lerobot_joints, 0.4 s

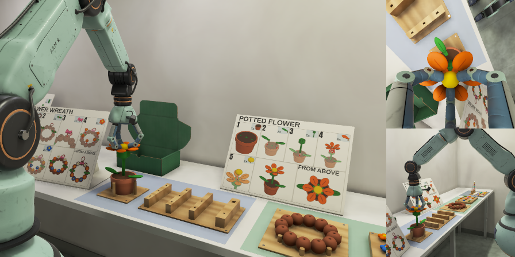R joints -17 33 90 -3 51 -100, 508 156 160, -2 0 -100, -47 88 0, 27, tips 0 -22 132, 19 10 132, -18 10 132. Torso joints 281. Base. Camera -310 -501 457, 88 42 -21, 44 -90 3
{"j1.pos": -16.8, "j2.pos": 32.7, "j3.pos": 90.0, "j4.pos": -2.8, "j5.pos": 51.1, "j6.pos": -99.8, "grip.pos": 19, "thumb_x.pos": 0.0, "thumb_y.pos": -22.2, "thumb_z.pos": 132.2, "index_x.pos": 19.0, "index_y.pos": 10.0, "index_z.pos": 132.2, "middle_x.pos": -18.1, "middle_y.pos": 10.1, "middle_z.pos": 132.1, "t1.pos": 281.0, "forward.pos": 0.0, "left.pos": 0.0, "turn_left.pos": 0.0}

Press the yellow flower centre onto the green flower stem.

{"j1.pos": -16.8, "j2.pos": 33.0, "j3.pos": 90.1, "j4.pos": -2.8, "j5.pos": 50.7, "j6.pos": -99.7, "grip.pos": 9, "thumb_x.pos": 0.0, "thumb_y.pos": -17.8, "thumb_z.pos": 129.8, "index_x.pos": 11.5, "index_y.pos": 6.6, "index_z.pos": 128.3, "middle_x.pos": -11.1, "middle_y.pos": 6.1, "middle_z.pos": 128.2, "t1.pos": 281.1, "forward.pos": -0.1, "left.pos": 0.0, "turn_left.pos": 0.0}
